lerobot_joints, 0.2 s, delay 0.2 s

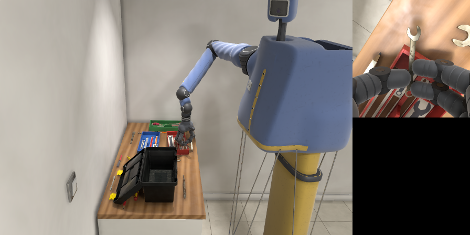R joints 71 87 -114 125 -53 -24 95, 371 -533 73, 1 0 -100, 90 43 1, 0, tips 0 -12 158, 15 10 160, -15 10 160. Torso joints 904. Base. Camera 718 1294 1061, -14 -91 -39, -99 15 1
{"j1.pos": 71.1, "j2.pos": 86.8, "j3.pos": -113.9, "j4.pos": 125.1, "j5.pos": -53.0, "j6.pos": -24.2, "j7.pos": 94.8, "grip.pos": 0, "thumb_x.pos": 0.0, "thumb_y.pos": -12.2, "thumb_z.pos": 158.4, "index_x.pos": 15.2, "index_y.pos": 10.1, "index_z.pos": 160.1, "middle_x.pos": -15.2, "middle_y.pos": 10.1, "middle_z.pos": 160.1, "t1.pos": 904.1, "forward.pos": 0.0, "left.pos": 0.0, "turn_left.pos": 0.0}

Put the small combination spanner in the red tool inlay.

{"j1.pos": 70.4, "j2.pos": 88.7, "j3.pos": -111.5, "j4.pos": 120.7, "j5.pos": -53.1, "j6.pos": -20.2, "j7.pos": 115.4, "grip.pos": 0, "thumb_x.pos": 0.0, "thumb_y.pos": -8.6, "thumb_z.pos": 156.3, "index_x.pos": 15.2, "index_y.pos": 7.5, "index_z.pos": 158.3, "middle_x.pos": -15.2, "middle_y.pos": 6.9, "middle_z.pos": 158.4, "t1.pos": 904.1, "forward.pos": 0.0, "left.pos": 0.1, "turn_left.pos": 0.0}
